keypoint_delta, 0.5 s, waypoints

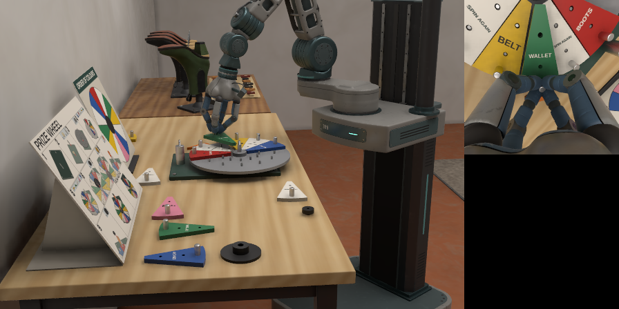R -63 461 1752, -24 97 -4, -95 -22 22, 6, tips 0 -12 157, 13 0 157, 0 13 158, -12 0 157. Base. Camera 552, -1 30 95, 100 3 0

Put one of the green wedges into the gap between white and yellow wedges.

R494504497504500504516505501t500514493i482500490m500479488r520500488 B500500500
